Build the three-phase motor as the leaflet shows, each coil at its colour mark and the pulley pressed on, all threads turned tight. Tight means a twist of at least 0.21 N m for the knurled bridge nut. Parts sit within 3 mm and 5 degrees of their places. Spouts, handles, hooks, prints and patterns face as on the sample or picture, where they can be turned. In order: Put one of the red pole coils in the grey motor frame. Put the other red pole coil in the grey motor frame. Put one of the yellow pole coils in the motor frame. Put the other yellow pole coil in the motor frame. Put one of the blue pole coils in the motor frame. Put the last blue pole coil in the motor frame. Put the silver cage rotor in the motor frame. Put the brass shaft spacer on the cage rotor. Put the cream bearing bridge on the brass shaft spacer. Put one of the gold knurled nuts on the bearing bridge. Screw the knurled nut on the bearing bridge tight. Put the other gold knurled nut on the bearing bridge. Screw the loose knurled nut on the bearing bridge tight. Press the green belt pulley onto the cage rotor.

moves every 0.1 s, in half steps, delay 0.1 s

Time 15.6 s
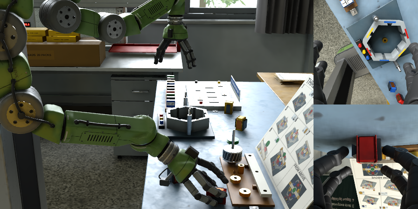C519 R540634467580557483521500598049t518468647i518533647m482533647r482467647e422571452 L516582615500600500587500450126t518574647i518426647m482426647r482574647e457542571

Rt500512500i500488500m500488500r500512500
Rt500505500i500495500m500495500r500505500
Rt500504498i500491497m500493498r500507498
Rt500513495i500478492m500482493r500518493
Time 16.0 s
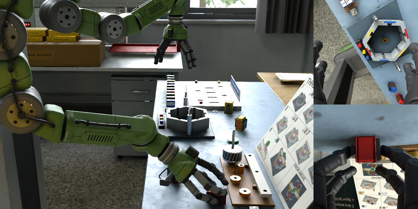C519 R540634467580557483521500598036t518475647i518527647m482523646r482477646e422571452 L516582615500600500587500450126t518574647i518426647m482426647r482574647e457542571

Rt500523490i500467485m500471486r500529486
Rt500523490i500467485m500475488r500525488
Rt500527489i500463483m500483492r500517492
Rm500486494r500514494
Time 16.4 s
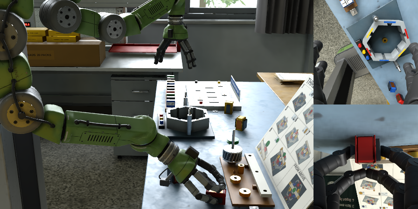C519 R540634467580557483521500598033t518476646i518525646m482505640r482495640e422571452 L516582615500600500587500450126t518574647i518426647m482426647r482574647e457542571

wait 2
R498484501493498508500
R498472501485496519500
R499466503476488540500
R498466505468482558500
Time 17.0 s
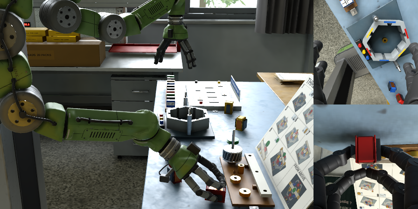C519 R539631467574564480518510598033t519477646i518525646m482505640r482495640e425570453 L516582615500600500587500450126t518574647i518426647m482426647r482574647e457542571

R495468512465476571500
R491478516465472580500
R489484517469468582500
R487490518476466583500
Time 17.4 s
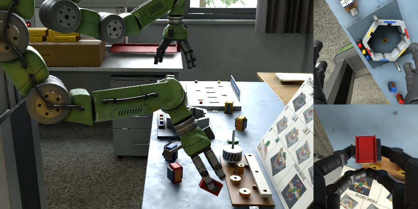C519 R537627469536588470486537592033t519477646i518526646m482505640r482495640e446565461 L516582615500600500587500450126t518574647i518426647m482426647r482574647e457542571

R487496518482466585500
R487498518486466584500
R486500516493468576500
R487502514497474567500
